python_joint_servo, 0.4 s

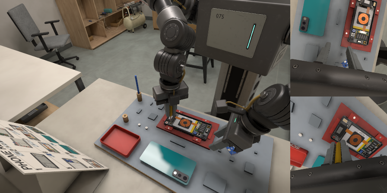R joints 121 -8 -127 87 -49 33 -54, 524 12 87, 0 0 -100, -88 48 0, 14. L joints 103 47 -98 112 -60 12 -94, 526 197 101, 13 -45 -88, -96 -27 0, 42. Torso joints 628. Camera 849 308 552, -45 -61 -65, -74 66 -10
right.servo_j([2.116, -0.139, -2.213, 1.522, -0.862, 0.571, -0.949])
right.gripper.move(0.014)
left.servo_j([1.801, 0.817, -1.705, 1.951, -1.051, 0.217, -1.648])
left.gripper.move(0.042)
torso.move(0.628)

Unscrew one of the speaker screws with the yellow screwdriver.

right.servo_j([2.114, -0.147, -2.235, 1.515, -0.839, 0.577, -1.989])
right.gripper.move(0.000)
left.servo_j([1.799, 0.817, -1.706, 1.948, -1.049, 0.216, -1.651])
torso.move(0.629)
